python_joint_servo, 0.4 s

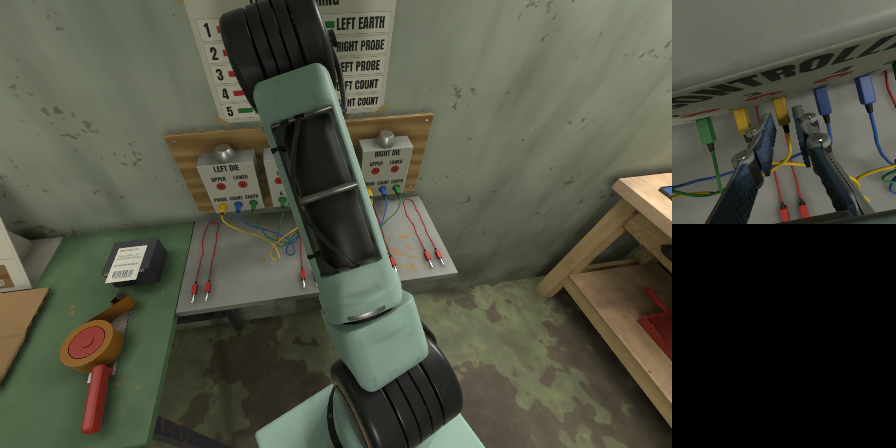R joints 1 40 -21 102 30 25 -20, 588 -172 139, 29 -10 -95, -36 -93 -1, 23. Torso joints 414. Camera -12 96 748, 58 -34 -74, -50 -87 0
arm.servo_j([0.014, 0.696, -0.369, 1.779, 0.524, 0.441, -0.343])
arm.gripper.move(0.023)
torso.move(0.414)

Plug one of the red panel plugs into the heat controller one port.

arm.servo_j([0.005, 0.652, -0.377, 1.808, 0.508, 0.455, -0.348])
